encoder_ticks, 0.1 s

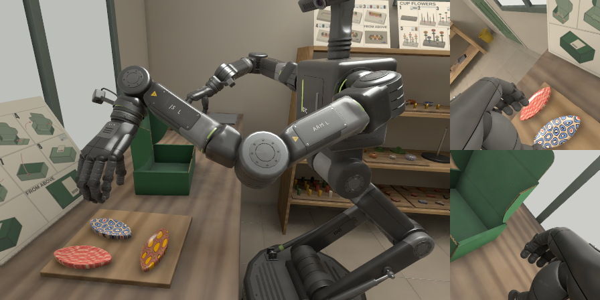R joints 125 69 -121 129 56 -45 56, 477 -223 931, 20 8 -98, 92 34 21, 50, tips 14 15 125, 21 79 125, 4 80 125, -12 80 122, -27 82 109. L joints 72 20 -39 70 8 -112 74, 647 290 906, 1 2 -100, -46 -89 -2, 59, tips 15 -10 124, 21 -84 126, 4 -84 125, -13 -84 122, -27 -87 110. Torso joints 218. Base. Camera 454 761 1167, -10 -93 -35, -99 10 4
3467,2837,677,3512,2684,1537,2680,50,14,15,125,21,79,125,4,80,125,-12,80,122,-27,82,109,2867,2277,1601,2844,2143,779,2892,59,15,-10,124,21,-84,126,4,-84,125,-13,-84,122,-27,-87,110,218,0,0,2048

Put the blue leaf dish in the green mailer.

3466,2836,676,3511,2683,1538,2680,50,15,15,125,21,79,125,4,80,126,-12,80,122,-27,82,109,2847,2280,1589,2837,2147,808,2906,59,15,-10,124,21,-84,126,4,-84,125,-13,-84,122,-27,-87,110,219,0,0,2048
